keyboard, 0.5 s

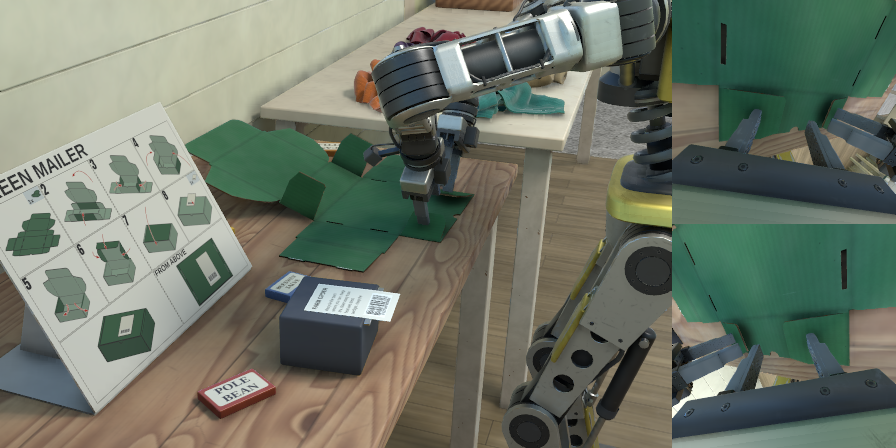R 212 568 1495, -20 87 -44, 33 49 81, 60. L 171 569 1392, 19 87 45, 34 -49 81, 60. Base. Camera 612, 0 40 92, 100 0 0

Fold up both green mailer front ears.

R> a3 r15 w50 i16 l7 L> a36 r16 s33 k16 j6
